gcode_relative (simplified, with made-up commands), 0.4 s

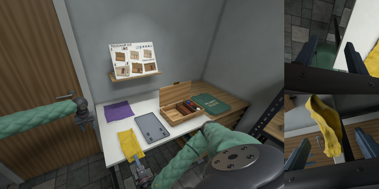R 500 -258 -12, 98 -18 0, 0 0 -100, 81. L 787 -64 162, 0 0 -100, -18 -98 0, 50. Base. Head -35 32. Camera 137 -55 782, 69 -48 -54, -57 -82 0

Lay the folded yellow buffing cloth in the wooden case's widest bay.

T1 G91 G1 X13.7 Y-3.1 Z1.9 A0.0 B0.0 C0.0 S66.3
